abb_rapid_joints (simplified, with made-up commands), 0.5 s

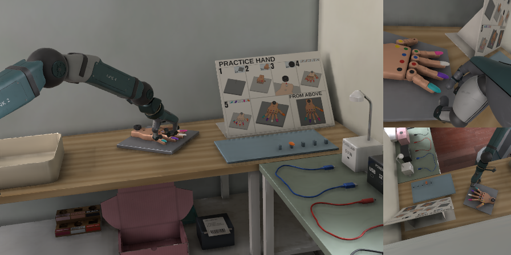R joints -43 65 55 22 24, 604 552 43, -12 22 -97, 91 42 -2, 9, tips 18 30 106, 18 64 108, 6 43 74. Torso joints 568. Base. Camera 449 -939 591, 16 93 -32, 98 -19 -6
MoveAbsJ [-43.4,65.3,54.9,21.6,23.8], v10, fine, tool0;
g_MoveTo 8.7;
Set_thumb [17.9,29.9,106.0];
Set_index [17.7,63.7,107.7];
Set_middle [6.3,43.5,73.9];
Set_torso [567.9];
Set_base [0.0,0.0,0.0];

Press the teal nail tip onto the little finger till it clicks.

MoveAbsJ [-44.3,67.1,53.4,21.5,24.8], v40, fine, tool0;
g_MoveTo 9.1;
Set_thumb [17.9,28.9,106.6];
Set_index [17.6,64.0,107.3];
Set_middle [6.2,43.5,74.0];
Set_base [0.1,0.0,0.0];
